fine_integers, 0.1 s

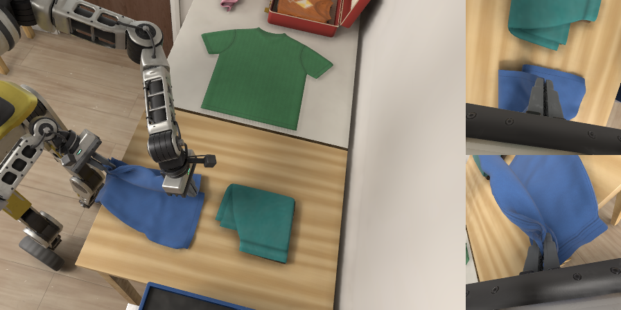R 328 85 850, 68 21 -70, -15 -90 -41, 4. L 586 122 922, 27 8 -96, 29 -96 0, 3. Base. Camera 823 -217 1836, -19 47 -86, 87 50 8
32819,8500,84982,-25869,4249,-9782,396,58582,12242,92176,-30365,-4499,-4441,299,0,0,0

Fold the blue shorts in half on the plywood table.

33103,7572,84658,-24996,5978,-9680,0,59188,10373,91171,-30368,-4289,-4636,595,0,1,1
